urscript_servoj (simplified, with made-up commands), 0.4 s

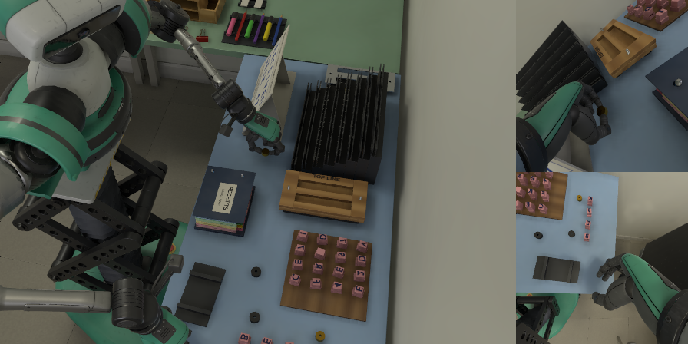R joints 51 111 -63 126 -83 56 -132, 310 -377 148, -36 42 -83, 79 -34 -51, 31, tips 15 24 124, 24 70 125, 6 70 125, -10 40 66, -22 39 60. L joints 14 56 -40 126 16 -67 56, 417 192 26, 1 0 -100, -100 3 -1, 7, tips 18 -31 106, 18 -62 108, 7 -43 65, -10 -41 58, -21 -40 53. Torso joints 273. Base. Camera 562 -761 1184, -11 60 -79, 98 18 0
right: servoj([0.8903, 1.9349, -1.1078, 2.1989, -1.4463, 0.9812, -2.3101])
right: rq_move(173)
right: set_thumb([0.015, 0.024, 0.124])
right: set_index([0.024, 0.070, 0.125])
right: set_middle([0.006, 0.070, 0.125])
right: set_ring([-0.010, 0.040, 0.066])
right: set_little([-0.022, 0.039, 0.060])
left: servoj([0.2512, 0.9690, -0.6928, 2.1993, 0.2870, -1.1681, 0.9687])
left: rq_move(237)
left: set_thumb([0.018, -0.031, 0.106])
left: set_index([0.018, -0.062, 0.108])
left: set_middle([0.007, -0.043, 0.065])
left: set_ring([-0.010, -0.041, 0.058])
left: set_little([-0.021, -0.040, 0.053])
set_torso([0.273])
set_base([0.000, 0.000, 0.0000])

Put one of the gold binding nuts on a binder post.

right: rq_move(172)
right: set_index([0.024, 0.069, 0.125])
right: set_little([-0.021, 0.039, 0.060])
left: servoj([0.3410, 0.9854, -0.7151, 2.2957, 0.4417, -1.1775, 0.7679])
left: rq_move(255)
left: set_thumb([0.018, -0.036, 0.104])
left: set_index([0.019, -0.055, 0.105])
left: set_middle([0.007, -0.044, 0.063])
left: set_ring([-0.010, -0.041, 0.057])
left: set_little([-0.021, -0.041, 0.051])
set_base([0.000, 0.000, 0.0001])
